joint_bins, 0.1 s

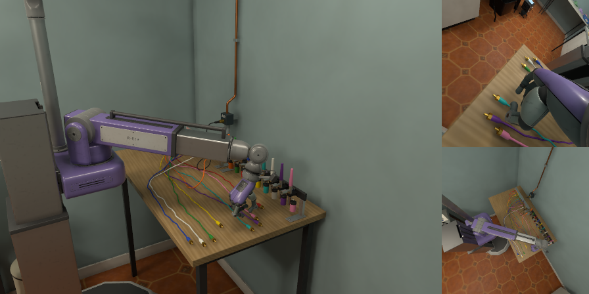R joints 44 85 168 -15 -101 135, 461 -461 55, 26 1 -97, -97 0 -26, 6, tips 17 30 104, 18 65 105, 6 36 86, -9 32 79, -18 32 70. Torso joints 693. Base. Camera -190 -1332 742, 49 79 -36, 85 -53 0

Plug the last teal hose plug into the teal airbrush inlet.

128 126 131 128 129 129 16 128 128 128 128 128 128 128 128 128 128 128 128 128 128 128 128 128 128 128
